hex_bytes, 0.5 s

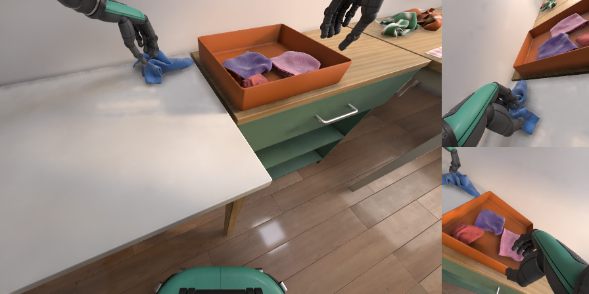R 250 134 395, -3 100 9, -32 -10 94, 37, tips 15 21 125, 21 73 125, 4 73 125, -12 74 122, -28 76 109. L -205 205 470, 6 99 9, -47 11 -88, 24, tips 15 -28 124, 21 -67 125, 4 -66 125, -12 -67 122, -27 -69 109. Base. Head 0 32. Camera 1084, 0 81 59, 100 0 0

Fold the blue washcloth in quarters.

8008008008008008009BB8008008008008008008008008008008008008008008008047BF867800800800BFC800800800800800800800800800800800800800800800800800800800800
